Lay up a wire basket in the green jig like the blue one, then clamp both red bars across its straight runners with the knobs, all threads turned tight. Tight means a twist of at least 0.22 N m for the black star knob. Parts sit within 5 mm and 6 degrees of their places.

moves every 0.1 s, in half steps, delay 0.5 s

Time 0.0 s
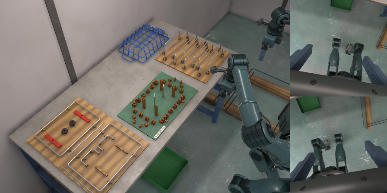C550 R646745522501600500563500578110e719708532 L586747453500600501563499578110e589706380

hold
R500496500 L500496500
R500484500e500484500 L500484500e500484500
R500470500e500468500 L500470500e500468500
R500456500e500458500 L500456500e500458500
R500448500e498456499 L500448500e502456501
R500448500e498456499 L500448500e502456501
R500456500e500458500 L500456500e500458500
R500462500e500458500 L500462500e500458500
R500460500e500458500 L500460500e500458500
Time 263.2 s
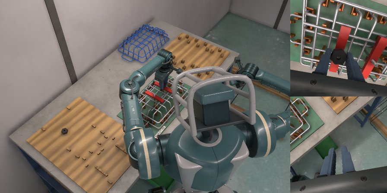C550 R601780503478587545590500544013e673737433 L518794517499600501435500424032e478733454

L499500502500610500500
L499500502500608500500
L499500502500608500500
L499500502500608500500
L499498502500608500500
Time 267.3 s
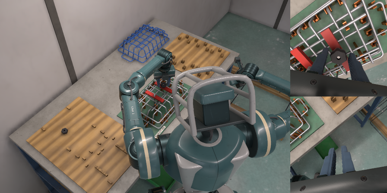C550 R601780503478587545590500544013e673737433 L517792517499600501599501517044e477734454

L402498456500468500500e410494451
L402500456500468500500e418498448
L399502457498468499500
L399500457498470499500
L401500457500470500500
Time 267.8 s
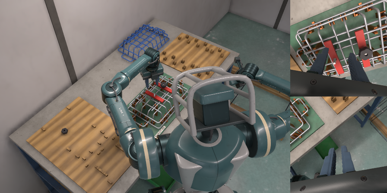C550 R601780503478587545590500544013e673737433 L497785508500600501592500539044e455729446

L402500456500468500500
L402500456499468502500
L401500457499470502500
L401500457498470499500
L399500457498468499500
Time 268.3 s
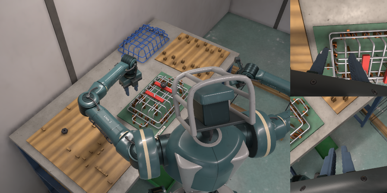C550 R601780503478587545590500544013e673737433 L470786496500600501577499564044e434729430

L400502455500468500500
L402502456500468500500e474496440
L401500457500468500500
L401498457500470500500
L401500457499470502500
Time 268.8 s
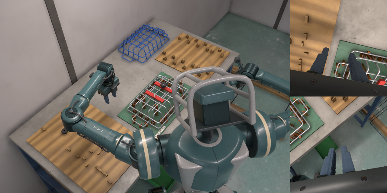C550 R601780503478587545590500544013e673737433 L446786485500600500557500582044e424730416

L401502457499468502500
L401504457500468500500
L401512457500470500500
L408530461500470500500
L417550465499468502500
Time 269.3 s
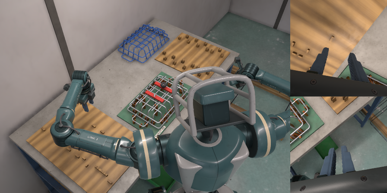C550 R601780503478587545590500544013e673737433 L416786472500600501528499596044e416730397

L438572472499470502500
L458586481500476500500
L478580490500486500500
L493562497
L500532500
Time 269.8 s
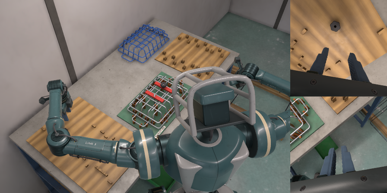C550 R601780503478587545590500544013e673737433 L391792461501600500499500600044e415733390

L502510501
hold
hold
L500500500500500500508
hold
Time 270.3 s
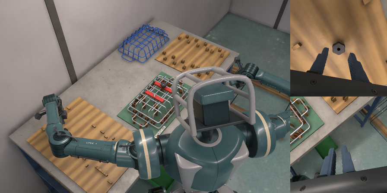C550 R601780503478587545590500544013e673737433 L385810458501600500487500599044e415738392

hold
hold
L500502500
L500512500
L499524502e502500510
L500530500
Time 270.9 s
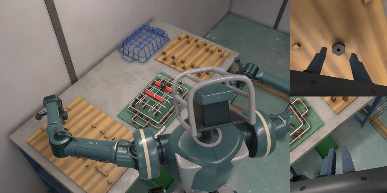C550 R601780503478587545590500544013e673737433 L385810458500600500487500599052e415738392

L498528499501500503500
L501524498
L500520500500500500500
L499516502
L499514502
hold
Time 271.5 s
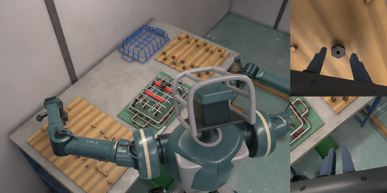C550 R601780503478587545590500544013e673736433 L385814459500600500487500599052e416738394

hold
hold
L501500498500500500460
L500500500500500500460
L500500500500500500460
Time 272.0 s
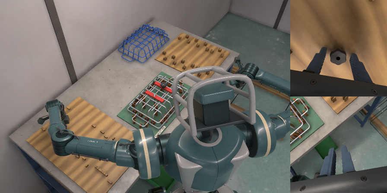C550 R601780503478587545590500544013e673736433 L385819459500600500487500599052e416740395

L500500500500500500463
hold
hold
L500490500
L500474500
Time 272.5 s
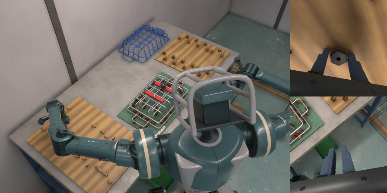C550 R601780503478587545590500544013e673736433 L385819459500600500487500599033e416740395

L500450500
L500428500
L500412500
L502400501
L517404506500492500500
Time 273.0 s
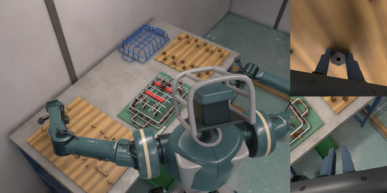C550 R601780503478587545590500544013e673736433 L385818459500600500487500599032e416740395

L542416514500480500500
L568438524498470499500
L587464531498466499500
L597484533500464500500e504488515
L601494535500462500500
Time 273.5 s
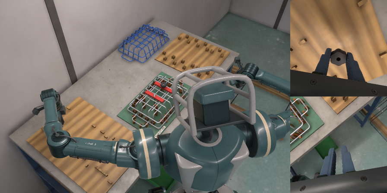C550 R601780503478587545590500543013e673736433 L386796459500600501486499599032e415734390

L603498535501462498500
L603502535501462498500
L601502535501462498500
L601500535500462500500
L601500535500462500500
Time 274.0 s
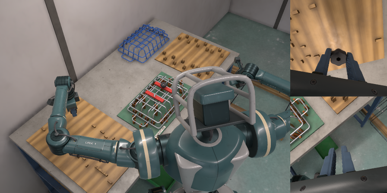C550 R601780503478587545590500543013e673737433 L406785466499600500458499591032e415731391

L601500535501462498500
L601500535501462498500e526488560
L600500536500462500500
L600500536500462500500
L601500535501462498500
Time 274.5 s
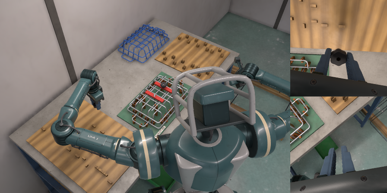C550 R601780503478587545590500543013e673737434 L434784475499600500430499571032e418730401

L601500535501462498500
L601500535500462500500
L601500535500462500500
L601500535500462500500
L599502534501462498500e566490558
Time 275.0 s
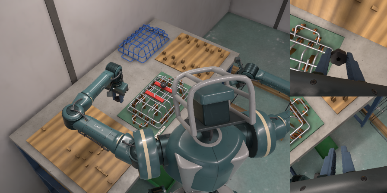C550 R601780503478587545590500543013e673737434 L461785485499600500410499543032e425728417

L597506533503462499500e569496555
L583512529502468501500e565506547
L563520522500478500500e551512534
L538520513501486498500e529506518
L515510505e512502508
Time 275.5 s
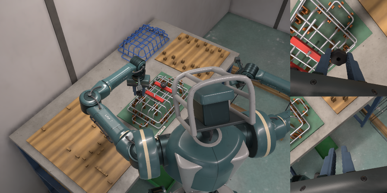C550 R601780503478587545590500543013e673737434 L488785494500600500400500509032e439727435

hold
hold
hold
L498506499
L498510499
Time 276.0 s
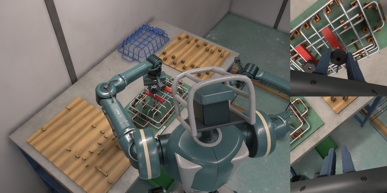C550 R601780503478587545590500544013e673737434 L505789500500600501401500487032e454728445

L500510500499500502500
L500508500
L500510500
L500512500
L499514502
L500512500
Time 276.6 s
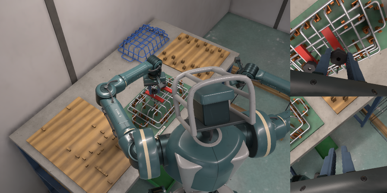C550 R601780503478587545590500544013e673737433 L505790500500600501401500487032e454729446

L500510500
L500508500
L500506500
hold
hold
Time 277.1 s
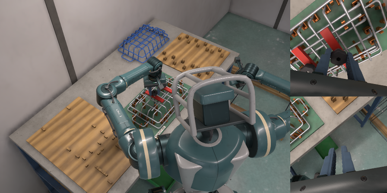C550 R601780503478587545590500543013e673737433 L505793500499600500401499487032e455730446

hold
L499504502500508500500
L499504502500544500500
L497504501500582500500
L497504501500600500500
L499504502500604500500
L499504502500606500500
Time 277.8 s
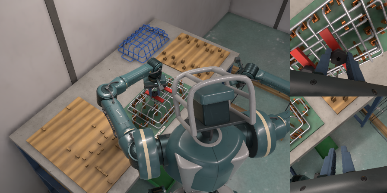C550 R601780503478587545590500544013e673737433 L505794500499600500401499487032e455731446

L499504502500606500500
L499504502500606500500
L499504502500606500500
L499504502500606500500
L499504502500606500500
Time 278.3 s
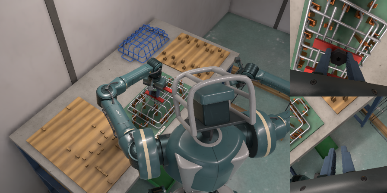C550 R601780503478587545590500544013e673737433 L505794500500600501415499552032e455732446

L499504502500606500500
L499504502500608500500
L499504502499606502500
L499504502499606502500e504498502
L499504502500606500500
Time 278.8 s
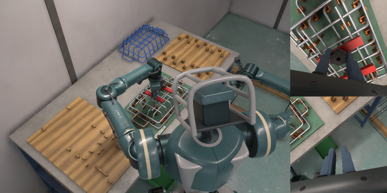C550 R601780503478587545590500544013e673737433 L505794500500600501495499600032e454733446

L499504502500606500500
L499504502500606500500
L499504502500606500500
L499504502500606500500
L499504502500600500500
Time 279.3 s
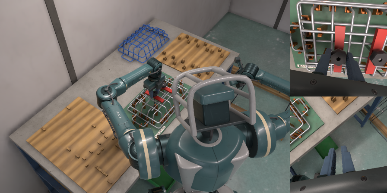C550 R601780503478587545590500544013e673736433 L505794500500600501585500553032e454733446

L499504502500564500500
hold
hold
hold
L499504502500502500510
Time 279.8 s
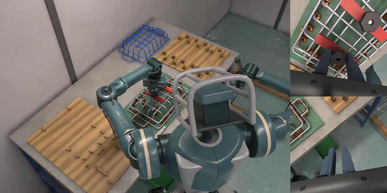C550 R601780503478587545590500544013e673736433 L505794500500600500592500460032e455734446

L499504502500502500509
L500502500
hold
L500498500502474501500
L499500502502432501500
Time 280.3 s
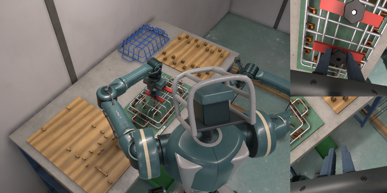C550 R601780503478587545590500544013e673736433 L505794500500600500583500444032e455734446

L500500500500400500500e499494502
L500500500498390499500
L500500500500390500500
L498502499500388500500
L498500499500388500500
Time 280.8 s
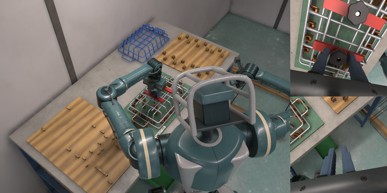C550 R601780503478587545590500544013e673736433 L505794501499600501593501464041e454734446

L498500499500390500500
Re499500502 L500500500500390500500e500492500
L500500500500388500500
L501500498500388500500
L501500498500388500500
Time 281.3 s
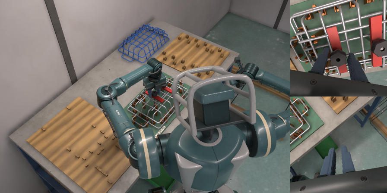C550 R601780503478587545590500544013e673736433 L505794501499600501580500561041e455733446

L498500499500388500500
L500500500502388501500
L500500500502390501500
L501500498500390500500
L500500500501388498500
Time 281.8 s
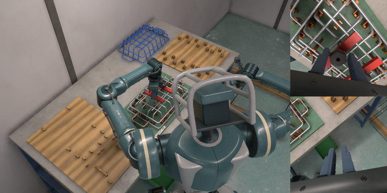C550 R601780503478587545590500544013e673736433 L505794500499600500500500600041e455732446

L500500500500388500500e502494501
L502500501500390500500
L502500501500390500500
L501500498500388500500
L500500500500388500500
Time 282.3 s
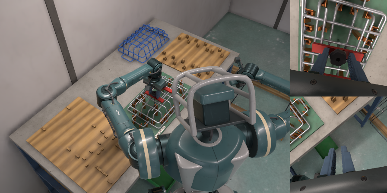C550 R601780503478587545590500544013e673736433 L505794500500600501409499542041e454732446

L502500501500390500500
L502500501500390500500
L500500500500388500500e502490501
L500500500500388500500
L500500500500390500500
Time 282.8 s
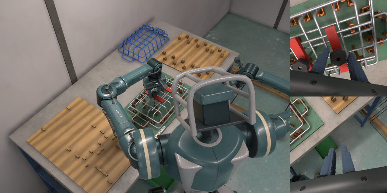C550 R601780503478587545590500544013e673736433 L505794500500600500412500453041e455731446

L499500502500390500500
L499500502500412500500
L500500500500456500500
hold
hold
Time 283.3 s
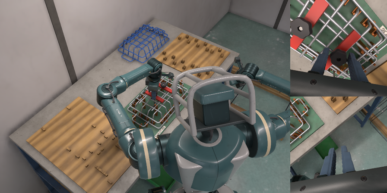C550 R601780503478587545590500544013e673736433 L505794500500600500505500400041e455730446

L500500500500500500460
hold
hold
hold
L499500502500508500500
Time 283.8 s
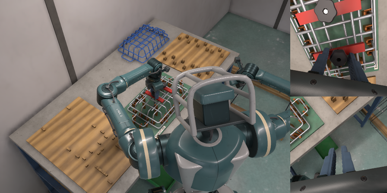C550 R601780503478587545590500544013e673736433 L505794500500600500544501410041e455730446

L499500502500546500500
L500500500500588500500
L500500500500608500500
L500500500500610500500
L500500500500612500500
